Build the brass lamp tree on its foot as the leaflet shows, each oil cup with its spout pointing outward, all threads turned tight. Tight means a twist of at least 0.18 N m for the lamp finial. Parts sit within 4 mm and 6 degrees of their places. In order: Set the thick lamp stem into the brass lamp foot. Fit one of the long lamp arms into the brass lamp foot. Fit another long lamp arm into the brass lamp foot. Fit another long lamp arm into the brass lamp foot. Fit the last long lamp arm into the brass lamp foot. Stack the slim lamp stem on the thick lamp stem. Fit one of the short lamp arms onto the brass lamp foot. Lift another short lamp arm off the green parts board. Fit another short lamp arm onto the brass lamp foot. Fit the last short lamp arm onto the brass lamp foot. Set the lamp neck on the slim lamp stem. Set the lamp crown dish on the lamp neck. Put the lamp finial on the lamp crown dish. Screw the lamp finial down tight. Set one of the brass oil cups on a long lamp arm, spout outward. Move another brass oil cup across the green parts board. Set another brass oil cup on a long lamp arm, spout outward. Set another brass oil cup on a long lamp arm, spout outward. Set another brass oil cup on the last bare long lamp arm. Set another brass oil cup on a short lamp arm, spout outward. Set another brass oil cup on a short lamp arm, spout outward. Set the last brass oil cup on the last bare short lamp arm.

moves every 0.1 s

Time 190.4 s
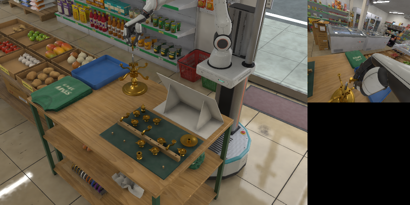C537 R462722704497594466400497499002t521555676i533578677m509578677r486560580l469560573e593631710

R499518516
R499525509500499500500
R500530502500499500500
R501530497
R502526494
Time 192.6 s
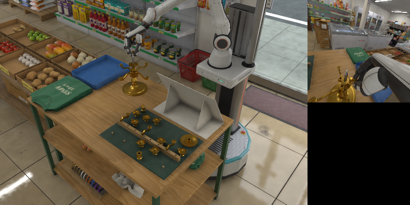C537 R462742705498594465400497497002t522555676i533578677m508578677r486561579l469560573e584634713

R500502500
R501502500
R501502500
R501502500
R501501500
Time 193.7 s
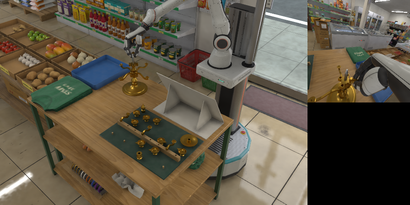C537 R462744705498594465400497497002t522555676i534578677m508578677r486561579l469560573e583634713

R501502500502500499500t502522492
R501503499502499500500
R502504498502499500500
R502504499502500500500
R501504499
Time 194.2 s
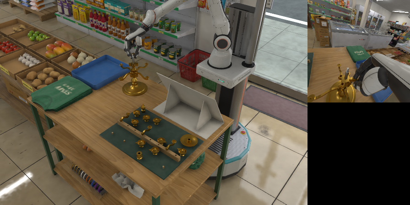C537 R462746705499595468400498496002t522555676i534578677m508578677r486561579l469560573e582634713

R501503500498500500500
R501502502496500500500
R501502502497500500500
hold
hold
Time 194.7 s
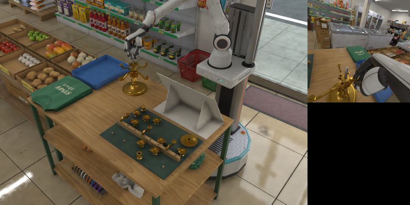C537 R462747705499593464400498497002t522555676i534578677m508578677r486561579l469560573e581635714

R501499500
hold
hold
hold
R501499500
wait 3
Rt501521492m500490495
Rt500510497i499494498m500495498
Rt500499500i500501500m499500500
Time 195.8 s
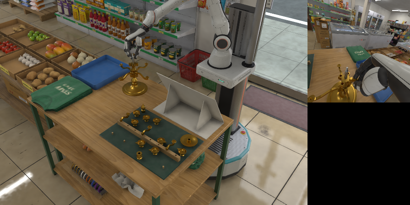C537 R462747705499593464400498497002t522554676i534578677m509578677r486561579l469560573e581635713

Rm499501500
Rt500499500i500502500m500502500
Rt500499500i500502500m500502500
Rt500497500i500503500m500503500
Rt500493500i500506500m500506500r500499502l500500503
Rt500494500r500497509l501497507
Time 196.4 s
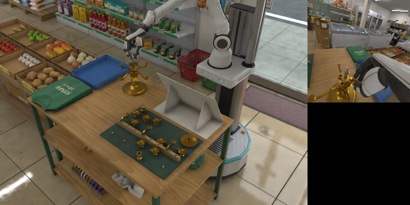C537 R462747706499593464400498497012t521549676i534583678m508583677r486561580l469560573e581635713

Rm501504500r500498506l502495506
Rr500498509l501497507
R501493500r500499507l500500504
R501482499i500501500r500499506l500501504
R502470498500500500500l501500502
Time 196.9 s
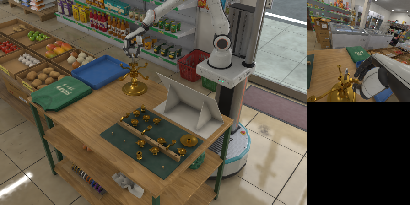C537 R462743705499593464400498497020t521546676i534587678m509587678r486558592l469556583e583634713

R503463497t500499500i500502500m500502500
R503464494500501500500t500496500i500504500m500505500r500500501l501499501
R503468490
R504475485500501499500l500500501
R505480480500502499500
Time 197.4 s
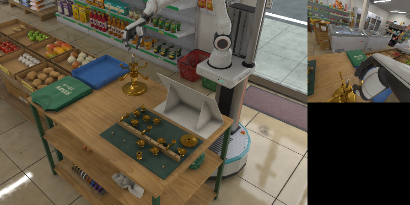C537 R463726701498593464400498499028t521542676i534591678m509592678r486557594l470555584e592631710

R506487476500503500500
R507493472500503500500
R508500468500504500500
R509505463500506500500
R510510463501506500500
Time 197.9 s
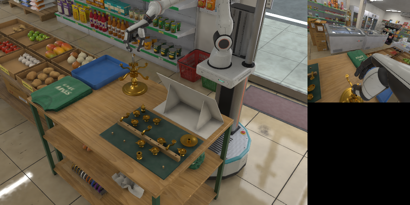C537 R466724685496593465400498507028t521542676i534591678m509592678r486557594l470556585e600630707

R509511465501506500500
R508511467500506500500
R508512467500506500500
R508511470500506500500
R507510472500506500500
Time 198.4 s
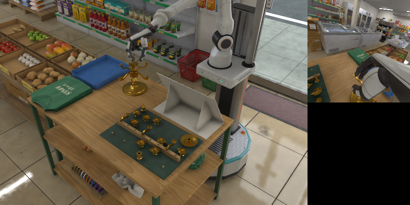C537 R470730667491594467402497518028t521542676i534591678m509592678r486557594l470556585e602630704

R507510472500505500500
R507510471500505500500
R507510470500506500500
R507511470500506500500
R507511469500506500500
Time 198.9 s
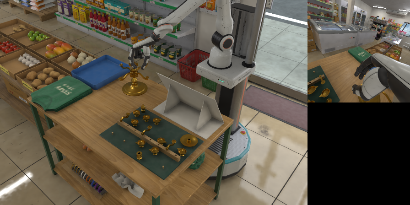C537 R473736651488594469404497529028t521542676i534591678m509592678r486557594l470556585e599630701

R509513463500507500500
R511517453501508500500
R512520445501510499500
R513521443500511499500
R513521444500510500500
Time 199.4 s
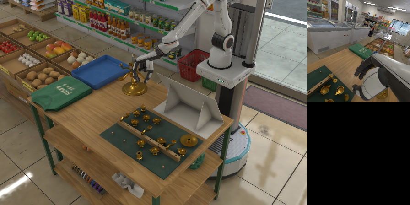C537 R478745625483595473411497545028t521542676i534591678m509592678r486558594l470556585e590634688

R513521444501510500500
R513521443501510499500
R513520444500510499500
R513521444500509499500
R512520445500508499500
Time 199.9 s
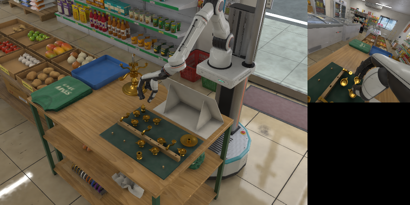C537 R484757594479595479421496561028t521542676i534591678m509592678r486558594l470556585e581646664

R510520451500506500500
R508520457500504500500
R504523466499503500500
R501525474
R498524483499500500500
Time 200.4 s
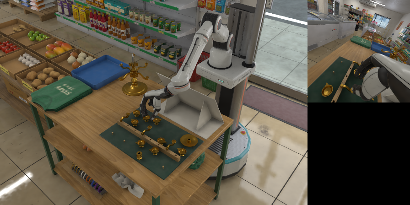C537 R488770572477596482427496568028t521542676i534591678m509592678r486558594l470556585e577664645

R496520491
R496513497
R498504501
hold
hold
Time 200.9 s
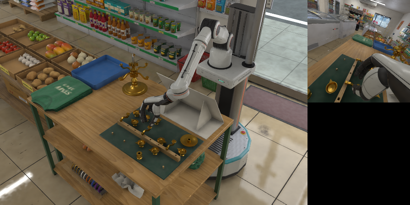C537 R486776569477595481427496568028t521542676i534591678m509592678r486557594l470556585e575669642

R500499501
hold
hold
R499499503
hold
hold
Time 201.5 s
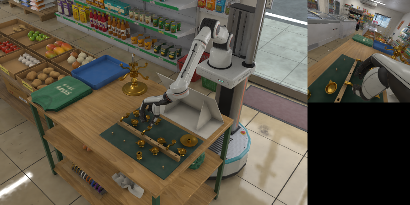C537 R486776569477595481427496568028t521542676i534591678m509592678r486558594l470556585e575669642

hold
R498508499t500503500i500498500m500497500
R496517497t500504500i500496500m500496500
R494524496500500499500t500500501i500500501m499500500
R494523496t500506499i499498500m499498499r500500499l500500499
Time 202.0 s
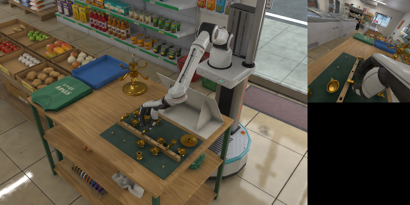C537 R484784568478596481427496568024t521544677i534589678m509590678r486558594l470556585e573674639

R496518498500500500500t500501500i500499500m500499500r500499500l501500500
R498511499t500504499i500497499m500498500r500500499l501500499
R499505499t501510497i500494498m500495498r500500496l501501497
Rt500502500i500496500m500497500r499500500l500500501
R500499501m500497501r500500501l500500501
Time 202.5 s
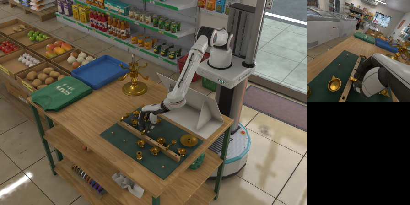C537 R483789567478596481427496568012t522551675i533584677m509585677r486557592l470556584e571679637

Rt499492502i500499501m500499502
Ri500496500m500496500
Ri500496500m500495500
Rt500499500i500496500m500495500
Ri500496500m500496500
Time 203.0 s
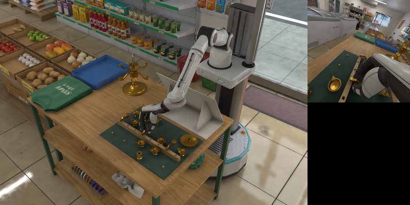C537 R483789567478596481427496568013t521545676i534580678m509580678r486557594l470556584e571679637

Ri500496500m500499500
Rt500503499i500499499m500499499
Rt501513497i499496498m500495497r500500498l500500498
Rt502521493i498491496m499490495r500500496l501500496
Rt503523493i497489496m499489495r500500496l501501496
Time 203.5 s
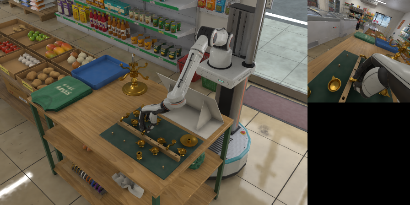C537 R483789567478596481427496568003t522553674i534577677m508577677r486557591l470556582e571679637

Rr500500496l501501496
Rt502519494i498489496m500489496r500500496l501501497
Ri498488495m500489495r500500496l500501497
Rr499501496l500501497
Ri497488496r499501496l500501497
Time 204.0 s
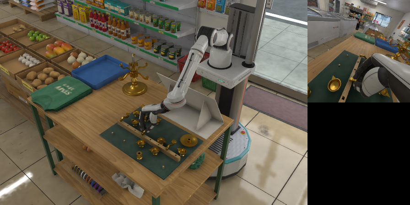C537 R483789567478596481427496568002t522553675i533577677m509577677r486558585l470558576e571679637

hold
Rr500501496l500501497
R501498501
R500493501
R500488501r500502499l500501499
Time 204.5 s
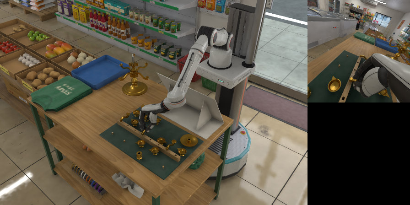C537 R483788567478596481427496568002t522553675i533577678m509576677r486559580l469559573e571678638

R500483501
R500480502
R500471502500498500500r499502499
R500462503500497500500
R499456505500494500500
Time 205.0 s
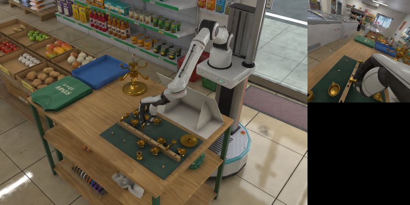C537 R483773567478596480425496566002t522553675i533577678m509576677r486561579l469560572e573671641

R498456508500491500500
R497458511500489499500
R496461513500487499500
R495463516500484500500
R494464519500482500500
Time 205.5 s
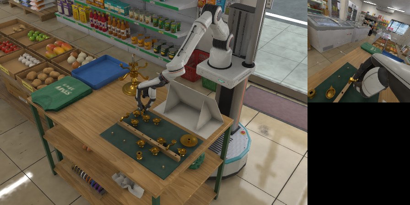C537 R481752573484596476410496544002t522553675i533576678m509576677r485561579l469560572e578654655

R493466523500482500500
R491468526500481500500
R491472528499481500500
R491475530499482500500
R490479531500482500500t501520492
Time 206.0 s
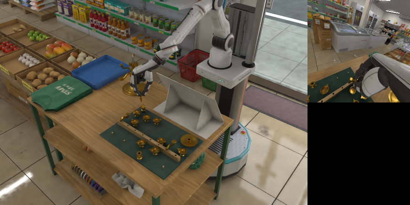C537 R477737587494596472401496510002t522553675i533576678m509576677r485561579l469560572e582641674

R490482532500482500500
R490486530500484500500
R491489526500487500500
R492492524500488500500
R493492524499488500500
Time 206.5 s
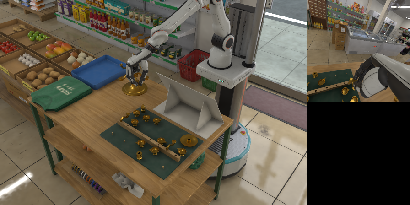C537 R473731602501596472402496482002t522553675i533576678m509576677r485561579l469560572e583636685

R493493525499488500500
R492495525500488500500
R492496524500488500500
R493496525500487499500
R492497528500485500500
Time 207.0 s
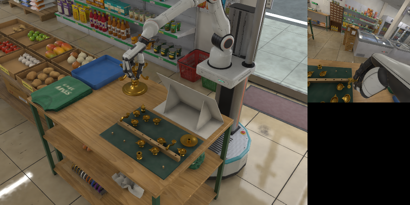C537 R469729615509596474409497459002t522553675i533576678m509576677r485561579l469560572e581636691

R491497529500484500500
R490498531500484500500
R488498537500481500500
R487498542500478500500
R485499547500476500500
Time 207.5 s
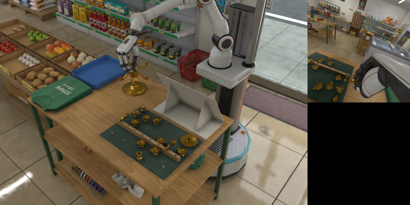C537 R463729635516596479429496429002t522553675i533576678m509576677r485561579l469560572e571639696

R484500552500473500500
R483500555500471499500
R484500554500472499500
R485500551501473499500
R488500544501477499500
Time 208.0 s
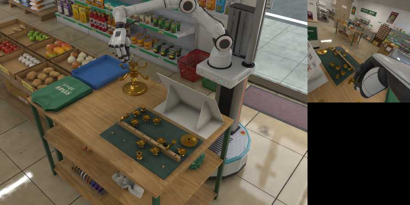C537 R454728663523597489473495404002t522553675i533576678m509576677r485561579l469560572e549655704

R491500536501483498500
R493500531502487498500
R493500529502487499500
R495501523501491499500
R498503515501495498500
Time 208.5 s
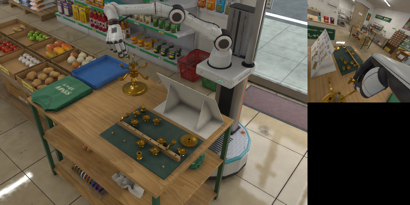C537 R449729679525597494494495400002t522553675i533576678m509576677r485561579l469560572e534674710

R501502510502497498500
R501502509501498499500
R500501510501498500500
R499501510501497500500
R499501509501497499500
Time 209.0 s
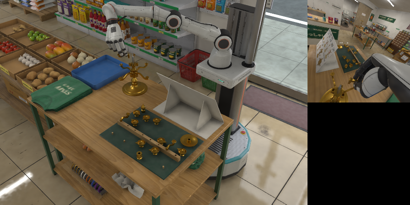C537 R448730684526597496499497400002t522553675i533576678m509576677r485561579l469560572e530684712

R500502509500498499500e484551504
R502505510500498500500e492528504
R504510512500498500500e500498504
R505512513500498499500
R504515512501498499500t501519493i499490496e502496504
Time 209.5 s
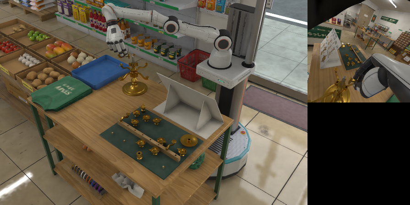C537 R448735691526597497503496400002t522553675i533576678m509576677r485561579l469560572e527695714

R504518507
R505514502
hold
hold
R502498500
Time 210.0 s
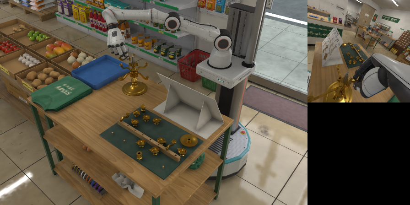C537 R449740692527596498504497400002t522553675i534576678m510576677r485561579l469560572e528688715

hold
hold
R501498500
hold
hold
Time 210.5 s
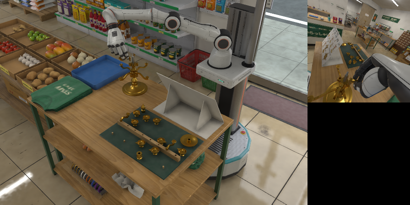C537 R449740692527596498504497400002t522553675i534576678m510576677r485561579l469560572e529688715

R502500501500503502500
R501500501501506503500
R502499500501505503500
R501501500
R501503500
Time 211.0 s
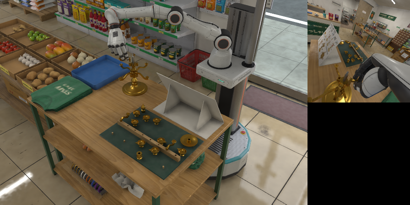C537 R449741692524597498498498400002t522553675i534576678m510576677r485561579l469560572e532679715

R501502500
R502501500
R502501501
R501501501
R501501500
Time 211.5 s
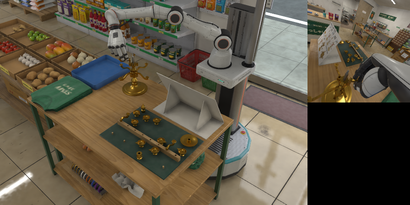C537 R449743692523597498498498400002t522553675i534576677m510576677r485561579l469560572e533679715

hold
hold
hold
hold
Rt502521493i497489496m498488495
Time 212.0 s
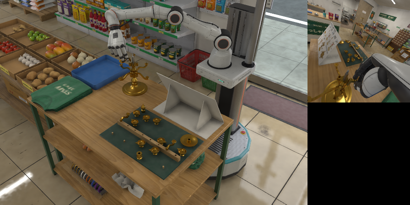C537 R449743692523597498498498400000t521554674i534576677m509574676r485561579l469560572e532679715

R503498499
hold
Ri496486495m500492497
hold
Rt503520493i496485494m500492496
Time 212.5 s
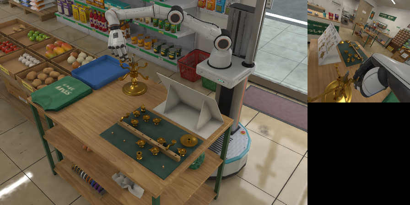C537 R449743692523597498498498400000t520555675i534577678m509573677r485561579l469560572e533678715

hold
R502500501499502501500
R502502501499503501500t502515495i499493498m499489494
R502502501499502501500i499494498
R502502500
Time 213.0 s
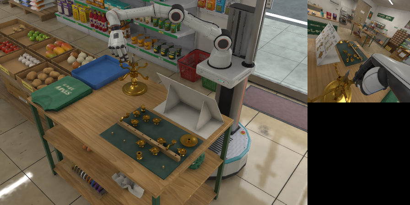C537 R449744692522597496495497400000t520564673i532567675m509574678r485561579l469560572e534676715

R503503500500500502500
R503503500
R501502500500500499500
R499503499500500496500
R499503499
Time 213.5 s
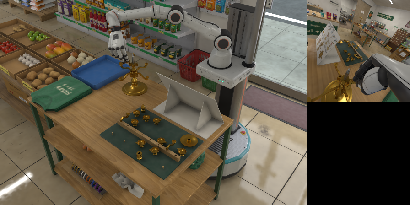C537 R449746692524597496495497400000t518565672i533569676m509575679r485561579l469560572e533677715

hold
hold
hold
R501499500500500500500t505513495i498492497m499486492
hold
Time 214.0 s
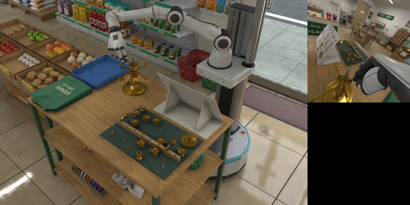C537 R449746692525597496495497400000t519565672i533569676m510575679r485561579l469560572e532679715

Rt505513495
hold
hold
hold
Rt505510496i498494498m497488494r500501498l500500499
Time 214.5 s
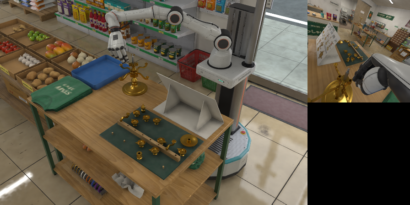C537 R449746692525597496495497400000t519565672i534569676m510575679r485561579l469560572e532679715

Rt504502499i499498499m498492496r500501497l500501497
Rt504495501i500502501m498496498r500501497
Rt503490502i501504501m500498499r500501499l500500499
Rm500499499r500499503l501498503
Rr500498506l502497505
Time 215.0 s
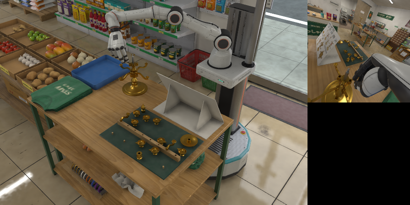C537 R449746692525597496495497400000t521555674i535572678m508574678r486561579l468559571e532679715

Rt501501500i500499500m500498499r500497507l502497506
Rt500494502i500502501m500501501r500496514l501497512
Rt500497502
Rt500498502m500501501
Rt500502501i499500500
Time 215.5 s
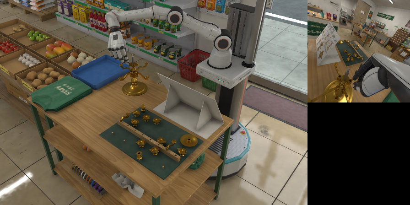C537 R449746692525597496495497400001t522552676i534574679m508574679r486557594l469556584e532679715

Rt500504500l501500501
Rt500505500m501499499l501500500
Rt500505500
Rt500504500
Rt500507497i499496498m499496498r500500499l500500499
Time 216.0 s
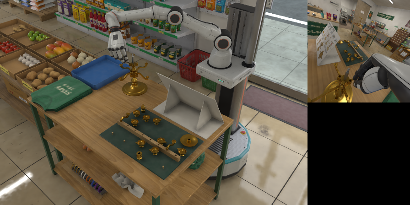C537 R449746692525597496495497400000t522558677i534574678m509574678r486557594l470556585e532679715

Rt501516494i498491496m499492496r500500496l500500496
Rt502523491i497488495m499489494l501500496
Rt502514495i498493498m499493497r500500496l502501496
Rt501506498i499497499m499497499r500500496l501501496
Rt500499500i501500500m499500500r500500496
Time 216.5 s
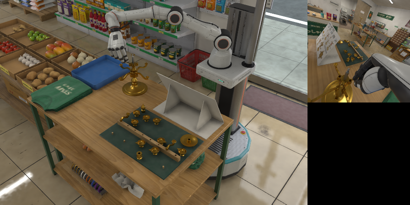C537 R449746692525597496495497400000t521560676i533572678m508572677r486557588l470557579e532679715

Rr500501496l500500497
Rl500501497
Ri499499500r499502498l500501499
Rr499502500
Rm501499500l500500502
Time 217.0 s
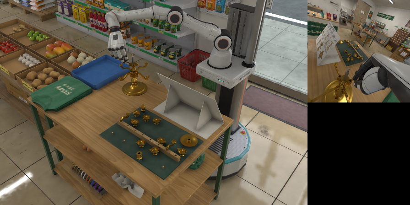C537 R449746692525597496495497400000t522558676i534573678m508572677r486559585l469558577e532679715

Ri499498499
R502497499r500500501
R504491495
R505488493l501499500
R504492496
hold
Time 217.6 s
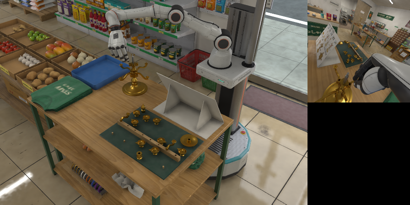C537 R450743690525597496495497400000t522558676i533572678m509572678r486558586l469557578e534676714

hold
R504491495
R508485489i500499500
R513486477500499501500t500497500i500504500m500504500r500500502l501500502
R519496465500498502500t500489501i502512501m500514502r500500503l501498504
